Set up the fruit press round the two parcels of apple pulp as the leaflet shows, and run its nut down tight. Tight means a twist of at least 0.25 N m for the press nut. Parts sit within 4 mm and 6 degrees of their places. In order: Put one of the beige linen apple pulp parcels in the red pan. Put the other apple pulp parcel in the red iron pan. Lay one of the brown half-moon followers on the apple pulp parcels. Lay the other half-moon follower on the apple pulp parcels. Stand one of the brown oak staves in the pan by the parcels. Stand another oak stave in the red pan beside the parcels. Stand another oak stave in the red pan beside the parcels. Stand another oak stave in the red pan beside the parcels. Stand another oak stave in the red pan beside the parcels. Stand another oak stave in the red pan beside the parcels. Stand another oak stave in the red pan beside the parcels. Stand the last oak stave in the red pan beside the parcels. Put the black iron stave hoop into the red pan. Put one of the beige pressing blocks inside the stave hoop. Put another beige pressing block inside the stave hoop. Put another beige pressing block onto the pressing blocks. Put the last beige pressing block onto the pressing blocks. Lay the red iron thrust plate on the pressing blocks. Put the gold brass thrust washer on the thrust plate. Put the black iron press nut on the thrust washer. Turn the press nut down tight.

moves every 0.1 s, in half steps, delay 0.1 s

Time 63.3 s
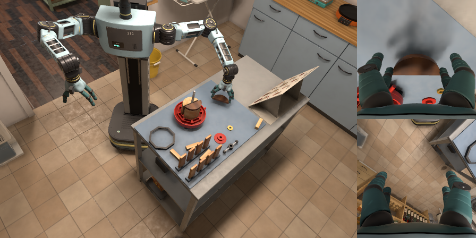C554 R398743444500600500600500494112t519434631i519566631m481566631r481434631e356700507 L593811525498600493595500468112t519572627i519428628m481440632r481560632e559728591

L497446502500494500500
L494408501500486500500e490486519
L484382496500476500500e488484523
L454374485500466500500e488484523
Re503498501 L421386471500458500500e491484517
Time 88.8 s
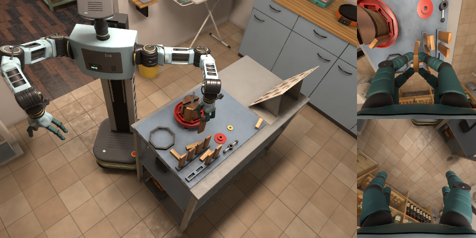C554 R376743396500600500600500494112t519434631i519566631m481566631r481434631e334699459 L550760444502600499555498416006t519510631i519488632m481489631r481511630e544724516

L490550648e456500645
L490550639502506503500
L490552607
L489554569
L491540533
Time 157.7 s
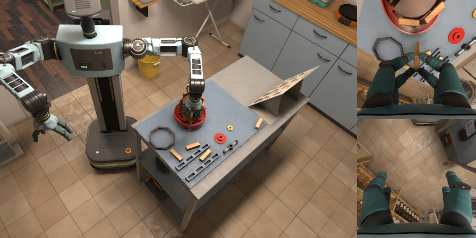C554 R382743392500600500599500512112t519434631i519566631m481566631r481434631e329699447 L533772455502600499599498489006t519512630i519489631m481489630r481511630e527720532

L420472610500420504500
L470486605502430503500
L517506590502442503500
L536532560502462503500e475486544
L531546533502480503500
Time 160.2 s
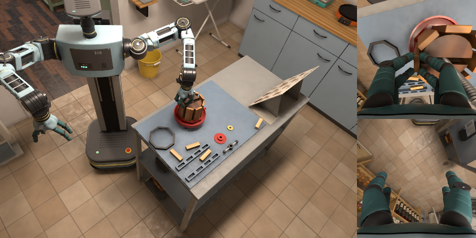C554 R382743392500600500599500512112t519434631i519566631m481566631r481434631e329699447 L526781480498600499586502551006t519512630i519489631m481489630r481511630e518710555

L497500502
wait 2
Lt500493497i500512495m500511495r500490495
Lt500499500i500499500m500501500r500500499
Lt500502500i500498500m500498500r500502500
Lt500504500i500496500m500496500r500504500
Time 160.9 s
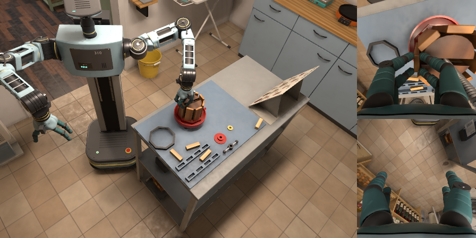C554 R382743392500600500599500512112t519434631i519566631m481566631r481434631e329699447 L525782480498600499586502551008t519512630i519488631m481488631r481513630e518710555

Lt500508500i500491500m500492500r500507501
Lt500508500m500492500r500507500
Lt500505501i500494500
Lm500497500r500503500
hold
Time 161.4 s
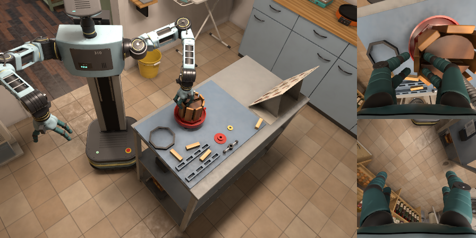C554 R382743392500600500599500512112t519434631i519566631m481566631r481434631e329699447 L525782480498600499586502551026t519521631i519479631m481479631r481520630e518710555

hold
L498492501
L497478502
L496466500
L492460498
L492466498
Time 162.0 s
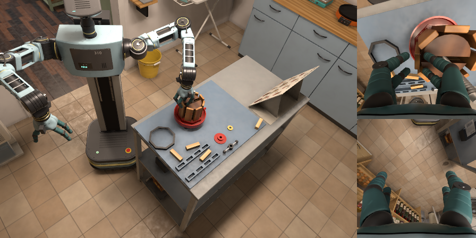C554 R382743392500600500599500512112t519434631i519566631m481566631r481434631e329699447 L525778480498600499586502551026t519521631i519479631m481479631r481521631e518709555

L493478500
hold
hold
hold
L488490486500502500500t500506500i500494500m500494501r500506501
L474484471499508498500t500518500i500482500m500482501r500518501
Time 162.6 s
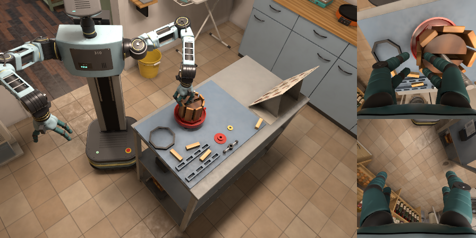C554 R382743392500600500599500512112t519434631i519566631m481566631r481434631e329699447 L524775480498600499586502551026t519521631i519479631m481479631r481521631e518709556

L452490440499516498500t500526499i500474499m500474500r500526500
L432504417499526498500i500479500
L418516397500534500500t500511499r500514499
L411524389500538500500t500504500i500494500
L413538393499542498500
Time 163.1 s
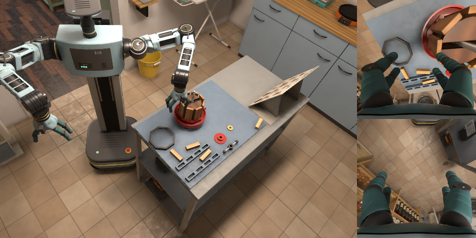C554 R382743392500600500599500512112t519434631i519566631m481566631r481434631e329699447 L515775467499600499592501539076t519547631i519454632m481454631r481545631e524714543

L418556401499544498500
L437586426499542498500
L455612450497540499500
L476630474496536498500
L489634493496532498500
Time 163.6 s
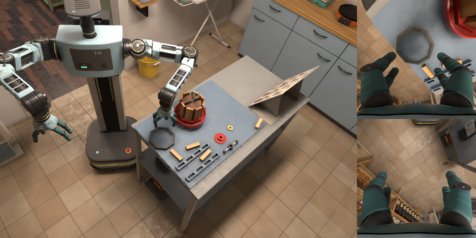C554 R382743392500600500599500512112t519434631i519566631m481566631r481434631e329699447 L500789447499600501599501510080t519548631i519452631m481452631r481548631e528730519

L497616502
L500590504499512498500
L500554504
hold
hold
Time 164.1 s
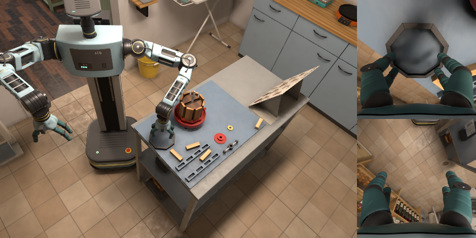C554 R382743392500600500599500512112t519434631i519566631m481566631r481434631e329699447 L498811446500600501600500495080t519548631i519452631m481452631r481548631e526737515

hold
hold
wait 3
L500498500
hold
hold
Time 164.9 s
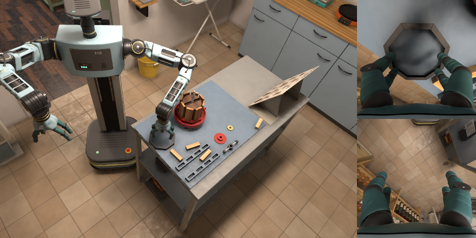C554 R382743392500600500599500512112t519434631i519566631m481566631r481434631e329699447 L499812446500600500600500495080t519548631i519452631m481452631r481548631e526737515

hold
L498518504
L498534504498500501500e498506492
L498542504
L498536501
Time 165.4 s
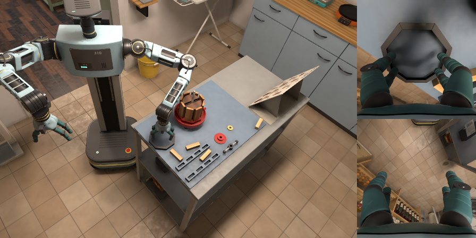C554 R382743392500600500599500512112t519434631i519566631m481566631r481434631e329699447 L499816446500600500600500495080t519548631i519452631m481452631r481548631e526738514

L499522503
hold
hold
hold
Lt500509500i500492500m500493500r500507500
Lt500512500i500493500m500494501r500505501
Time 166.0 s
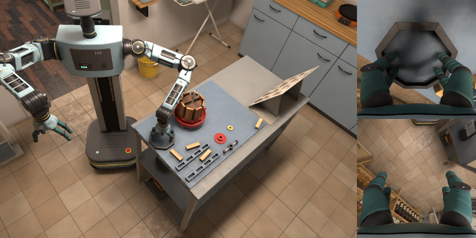C554 R382743392500600500599500512112t519434631i519566631m481566631r481434631e329699447 L499820446500600499600500495080t519548631i519452631m481452631r481548631e526739514

Li500490499m500491499r500509499
Li500490498m500491499r500509499
L498498501t500505500i500490498m500491499r500509499
Lt500507499i500487496m500491498r500507499
Lt500510498i500484495m500489497r500509498
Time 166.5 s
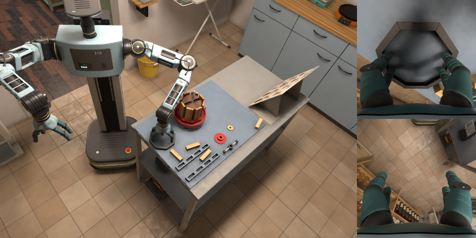C554 R382743392500600500599500512112t519434631i519566631m481566631r481434631e329699447 L499820446500600499600500495097t519558632i519445632m481444632r481557631e526739514

Lt500512496i500482494m500485495r500512496
Lt500514494m500482494r500515495
Lt500515492r500517493
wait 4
L498476501
L498450501
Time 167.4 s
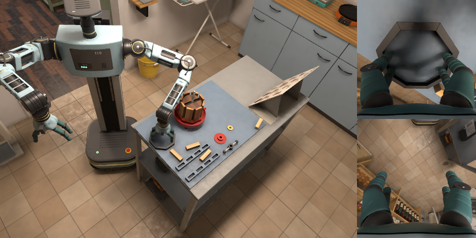C554 R382743392500600500599500512112t519434631i519566631m481566631r481434631e329699447 L499820446499600499600501495097t519558630i519445632m481445632r481558631e526739514

L498410501501502497500
L498378501500504500500
L497356502500504500500
L497348502500506500500
L499346503502506499500
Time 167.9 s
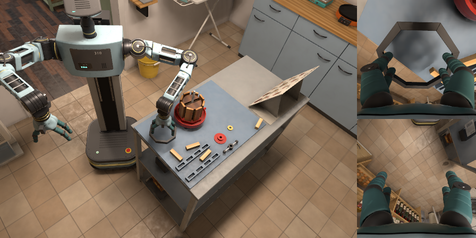C554 R382743392500600500599500512112t519434631i519566631m481566631r481434631e329699447 L499798446500600499600500493097t519559630i519446632m481445632r481558630e527733517

L501346506502508499500
L513350518503508501500
L529358534501508502500
L553378560500508500500
L572400581500508500500
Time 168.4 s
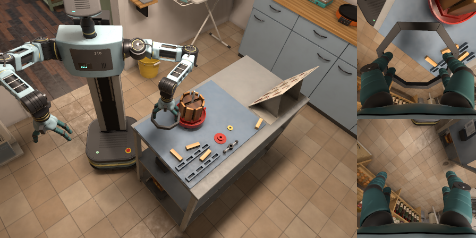C554 R382743392500600500599500512112t519434631i519566631m481566631r481434631e329699447 L502768449500600499599500488097t519559630i519445632m481445632r481558630e528727520

L587420596502508499500
L593432603502508499500e479456609
L597438606502508499500e473468605
L598444607502506499500e466472598
L599452609502506499500e457458594
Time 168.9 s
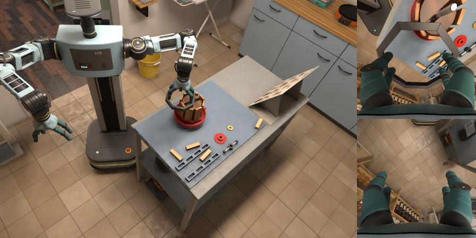C554 R382743392500600500599500512112t519434631i519566631m481566631r481434631e329699447 L521752469500600499598500482097t519559630i519445632m481445632r481558630e525717541

L595468607502506499500e448446587
L579514591502506499500
L559568567502506499500
L534612540
L515630519501504497500
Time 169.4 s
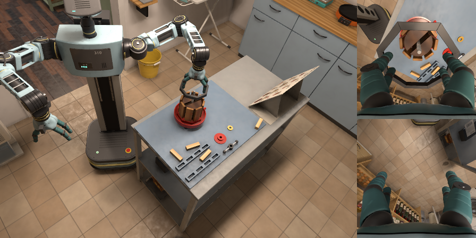C554 R382743393500600500599500512112t519434631i519566631m481566631r481434631e329699447 L538754487499600500597501477097t519559630i519445632m481445632r481558630e516709559

L502618508
L498590504499502498500e503508498
L496552505e503510498
hold
L497506502
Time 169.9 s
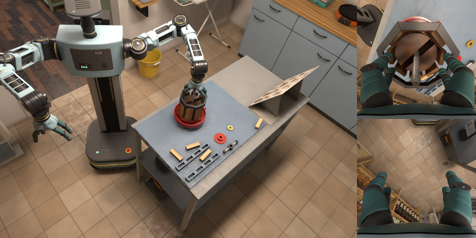C554 R382743392500600500599500512112t519434631i519566631m481566631r481434631e329699447 L540775488500600500597500476097t519559630i519445632m481445632r481558630e515710561

hold
L498498501
hold
L497498502
L495500503498500501500
L493504504
L495506503
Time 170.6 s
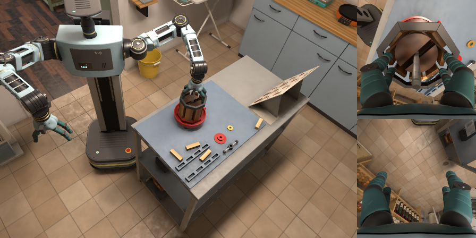C554 R382743392500600500599500512112t519434631i519566631m481566631r481434631e329699447 L540776488500600499597500476097t519559630i519445632m481445632r481558630e515710561

L497508502
L498508501
L498508501
L497508502
L497506502500500500500
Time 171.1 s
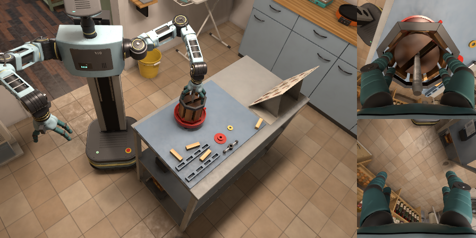C554 R382743392500600500599500512112t519434631i519566631m481566631r481434631e329699447 L539778488499600499597501476097t519559630i519445632m481445632r481558630e515710561

hold
hold
hold
Lt500492501i500502499m500503499r500493501
hold
Li500503499r500493501
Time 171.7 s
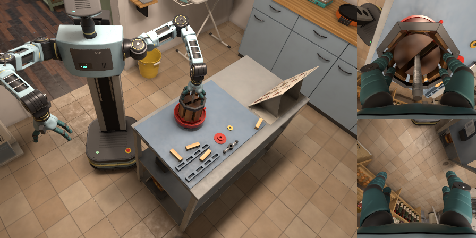C554 R382743392500600500599500512112t519434631i519566631m481566631r481434631e329699447 L539779488499600499597501476097t519558630i519445632m481445632r481558630e515710561

L497496502t500494501i500505500m500505500r500494501
L499478503t500498500i500501500m500501500r500499500
L499452503t500487501i500520501m500520501r500481501
L498418501t500498500i500503500m500503500r500497500
L497396502t500490500i500516500m500516500r500485500
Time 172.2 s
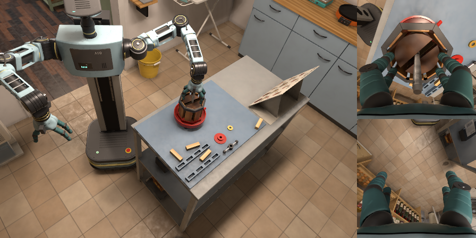C554 R382743392500600500599500512112t519434631i519566631m481566631r481434631e329699447 L539776489499600499597501476080t519548631i519451631m481451631r481549632e515710561

L497396502t500505499i500494499m500494499r500506499e500498500
L497414502e504502495
L497446502r500508499
hold
hold
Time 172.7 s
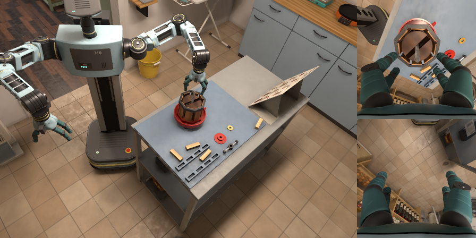C554 R382743392500600500599500512112t519434631i519566631m481566631r481434631e329699447 L539757489499600499597500476077t519548631i519454631m481454631r481547631e514709562

hold
hold
L496476493500496500500t500488500i500512500m500512500r500488500
L493462479500490500500
L483484445500480500500t500488500i500512500m500512500r500488500
L473526412500470500500t500488500i500512500m500512500r500488500
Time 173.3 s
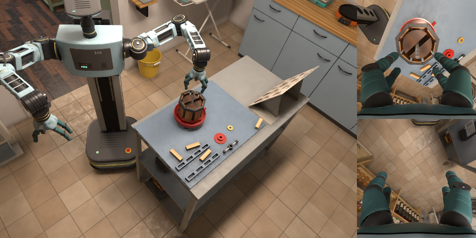C554 R382743392500600500599500512112t519434631i519566631m481566631r481434631e329699447 L539754487499600499598501478064t519540631i519460631m481460631r481541631e515709560

L467564390500460500500t500488500i500512500m500512500r500488500
L465580382500454500500t500496500i500504500m500504500r500495500
L465586382499450498500t500492498i500513497m500513497r500487497
L464588385499446498500t500497500i500505500m500505500r500495500
L463588383499444498500t500489498i500516496m500516496r500484496
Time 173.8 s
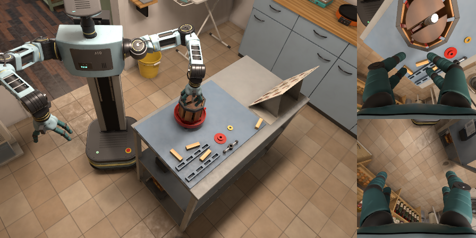C554 R382743392500600500599500512112t519434631i519566631m481566631r481434631e329699447 L533764466499600500600501506038t519527631i519472631m481472631r481528631e524713542

L461590384499444498500t500500501i500499501m500499501r500500501
L462590381499444498500
L462588381497444499500m500494502r500506502
L463588383496448498500i500497501e479576378
L464590385498450497500
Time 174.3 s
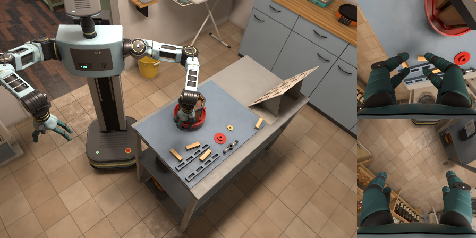C554 R382743392500600500599500512112t519434631i519566631m481566631r481434631e329699447 L526783441499600501589501545030t519524631i519477631m481477631r481522631e528731517

L467596394498458497500
L470604411498464497500
L481598442498476497500
L489584469496486498500
L495554491496494498500
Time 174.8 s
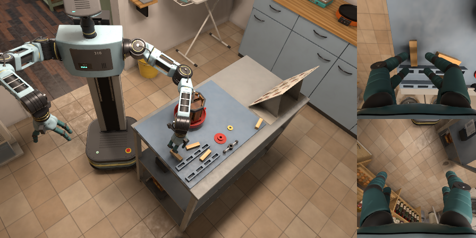C554 R382743392500600500599500512112t519434631i519566631m481566631r481434631e329699447 L520804420499600501572500569032t519524631i519476631m481476631r481524631e519744496

hold
hold
hold
hold
L500516500
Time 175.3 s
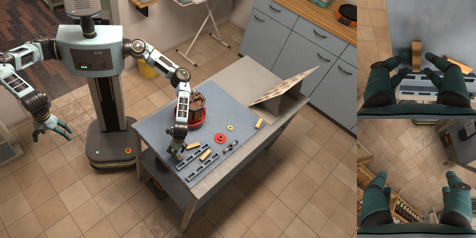C554 R382743392500600500599500512112t519434631i519566631m481566631r481434631e329699447 L519811418500600500570500571032t519524631i519476631m481476631r481524631e518746495

L500534500
L500542500
L498536501500502500500
L499522503
hold
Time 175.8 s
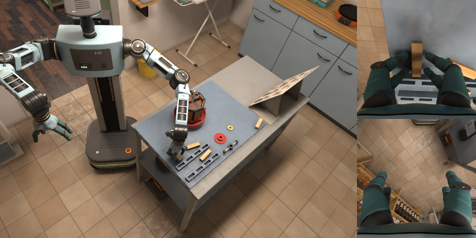C554 R382743392500600500599500512112t519434631i519566631m481566631r481434631e329699447 L520817418500600500570500571032t519524631i519476631m481476631r481524631e517748494

hold
hold
hold
Lt500495500i500505500m500505500r500495500
hold
Lt500495500i500505500m500505500r500495500
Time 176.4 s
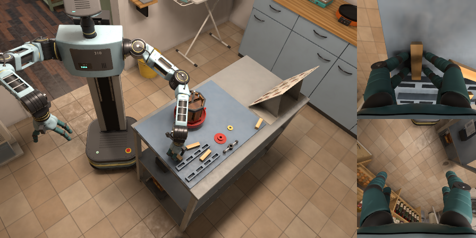C554 R382743392500600500599500512112t519434631i519566631m481566631r481434631e329699447 L520819418500600500571500571028t519522631i519478631m481478631r481522631e516749494

Lt500495500i500505500m500505500r500495500
Lt500495500i500505500m500505500r500495500
Lt500497500i500505500m500505500r500495500
Lt500497499i500505498m500505498r500495498
Lt500492497i500512495m500513495r500488495
Lt500488494i500519491m500519491r500481491
Lt500487494i500520491m500520491r500481491
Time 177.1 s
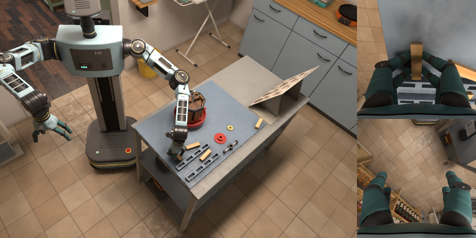C554 R382743392500600500599500512112t519434631i519566631m481566631r481434631e329699447 L520819418500600500571500571017t519517631i519483631m481483631r481517631e516749494

L498486504t500488495r500481492
L498464504i500519492
L497432511500502500500
L498398524500506500500
L501380550500508500500
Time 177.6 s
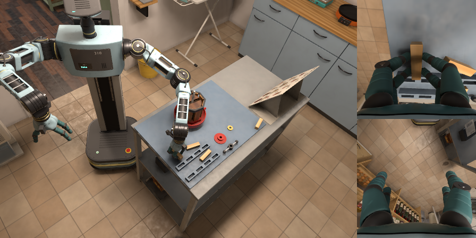C554 R382743392500600500599500512112t519434631i519566631m481566631r481434631e329699447 L519812419500600500571500570016t519516630i519484631m481484631r481516631e518747495

L503378579500512500500
L503390606500514500500
L503404623503516501500
L504412631503516501500
L503416634504516502500
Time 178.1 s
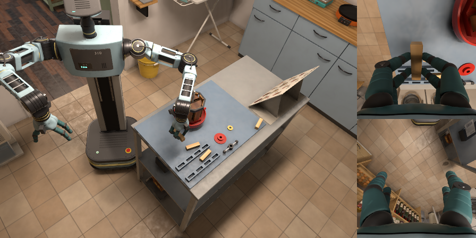C554 R382743392500600500599500512112t519434631i519566631m481566631r481434631e329699447 L521789437501600499577500563016t519516630i519484631m481484631r481516631e526735512

L504414636503516501500
L504416636503516501500e480408627
L505420638503514501500
L507428637502512503500
L509458621502510503500
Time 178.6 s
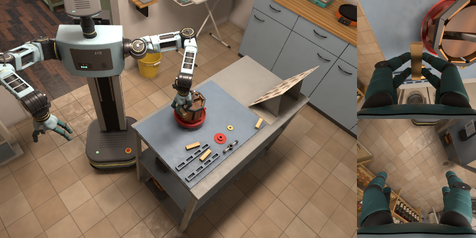C554 R382743392500600500599500512112t519434631i519566631m481566631r481434631e329699447 L522772465502600499584499554016t519516630i519484631m481484631r481516631e525714540

L514500589
L514526552
L509526525503502501500
hold
hold
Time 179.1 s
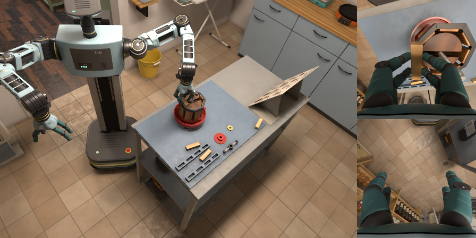C554 R382743392500600500599500512112t519434631i519566631m481566631r481434631e330699447 L525772480500600499586500551016t519516630i519484631m481484631r481516631e517706555

hold
hold
hold
hold
L512502509
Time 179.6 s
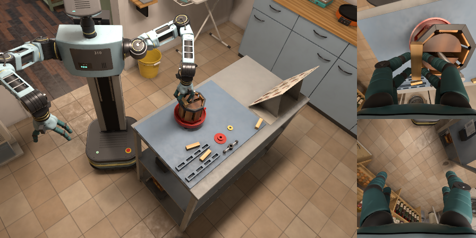C554 R382743392500600500599500512112t519434631i519566631m481566631r481434631e329699447 L525772480500600500586500551016t519516630i519484631m481484631r481516631e517706556

L527504519
L541506527e494504513
L545508530500500500500e494504513
L538518527
L527528519
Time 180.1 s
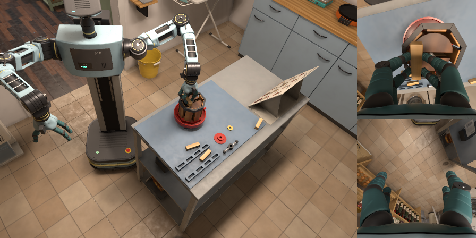C554 R382743392500600500599500512112t519434631i519566631m481566631r481434631e329699447 L532774484500600500586500551016t519516630i519484631m481484631r481516631e516706558

L516532512
L506528506
L499518503
hold
hold
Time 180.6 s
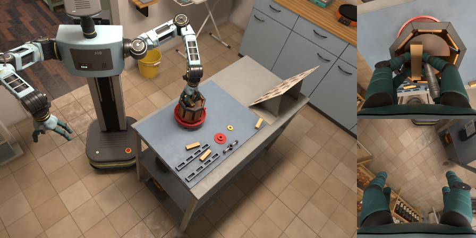C554 R382743392500600500599500512112t519434631i519566631m481566631r481434631e329699447 L535780485500600500586500551016t519516630i519484631m481484631r481516631e516706558

hold
Lt500492497i500515494m500515494r500486494
Lt500497499i500505498m500505498r500495498
Lt500501500i500499500m500499500r500501500
Lt500503500i500497500m500497500r500503500
Lt500503500i500497500m500497500r500503500
hold
Li500498500m500497500r500502500
Lt500501500i500498500r500502500
Lt500502500
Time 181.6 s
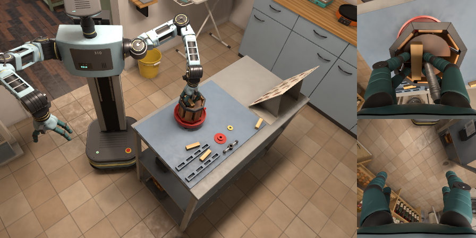C554 R382743392500600500599500512112t519434631i519566631m481566631r481434631e329699447 L535780485500600500586500551025t519520630i519479631m481479631r481521631e516706558

hold
L497494502
L493478500
L482458492t500500501
L453448474
L428442458
L435420463e514510480
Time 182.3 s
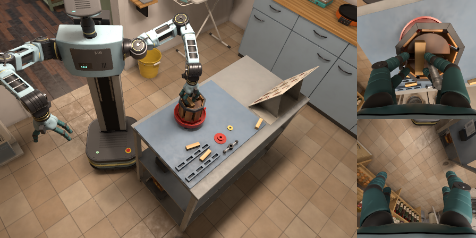C554 R382743392500600500599500512112t519434631i519566631m481566631r481434631e329699447 L532775484500600500586500551027t519522631i519478631m481478631r481522631e516706558

L461396481e509510488
L485392495
L495408503
L498442504
hold
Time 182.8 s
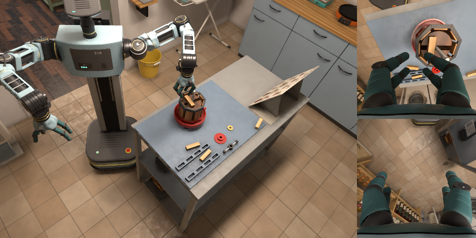C554 R382743392500600500599500512112t519434631i519566631m481566631r481434631e329699447 L524756479500600500586500551027t519522631i519478631m481478631r481522631e517707556

L498490501
hold
hold
hold
B499501499
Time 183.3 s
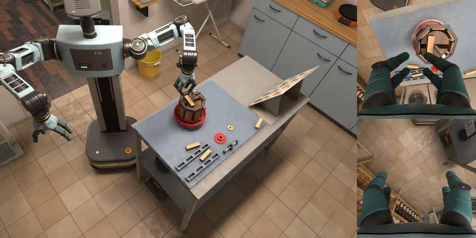C554 R382743392500600500599500512112t519434631i519566631m481566631r481434631e329699447 L524752479500600500586500551027t519522631i519478631m481478631r481522631e517707555

B494505494
B488511487
B482517481
B476522475
B470527468
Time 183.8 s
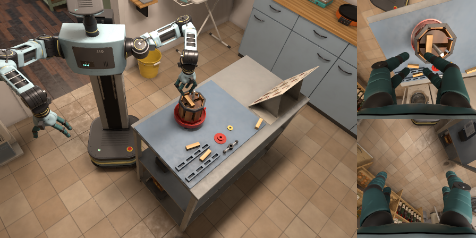C554 R380743399500600500600500508112t519434631i519566631m481566631r481434631e330699454 L526752480500600500588500547027t519522631i519478631m481478631r481522631e521707556

B464533462
B460537458
B456541453
B453545449
B451548446
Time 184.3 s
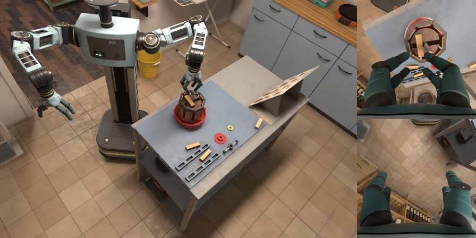C554 R377743425500600500600500493112t519434631i519566631m481566631r481434631e335699485 L533752483500600500594500533027t519522631i519478631m481478631r481522631e539707559

B449549445
B448550444
B447551443
B447551442
B448550443
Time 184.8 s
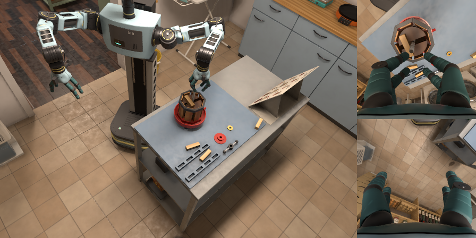C554 R380743460500600500596500473112t519434631i519566631m481566631r481434631e351699527 L545752486500600500599500514027t519522631i519478631m481478631r481522631e565707559

B450548446
B452546449
B455543452
B459539456
B464534461
